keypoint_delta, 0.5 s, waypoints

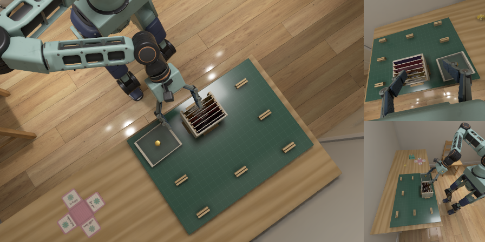R 0 899 143, 35 80 -49, -81 0 -58, 111. Base. Camera 1070, 0 99 13, 100 0 0

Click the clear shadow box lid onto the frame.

R412507433454500470553500534 B500500500
